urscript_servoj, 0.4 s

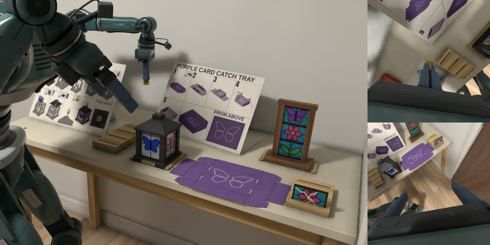R joints -8 62 58 132 -80 104 1, 318 -373 1166, 56 31 -77, 48 -87 -1, 110. L joints 91 75 -89 101 -90 93 11, 426 412 1016, -1 1 -100, -27 -96 -1, 4. Torso joints 437. Base. Camera 337 -1016 1352, 16 92 -35, 99 -16 5
servoj([-0.1436, 1.0840, 1.0140, 2.3115, -1.4007, 1.8138, 0.0256]) # right
rq_move(0) # right
servoj([1.5828, 1.3066, -1.5488, 1.7619, -1.5673, 1.6178, 0.1833]) # left
rq_move(247) # left
set_torso([0.437])
set_base([0.000, 0.000, 0.0000])

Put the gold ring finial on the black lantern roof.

servoj([-0.1431, 1.0841, 1.0142, 2.3102, -1.4008, 1.8138, 0.0247]) # right
servoj([1.5594, 1.1247, -1.5201, 1.8788, -1.5689, 1.6233, 0.3675]) # left
rq_move(255) # left
set_base([0.000, 0.000, -0.0001])
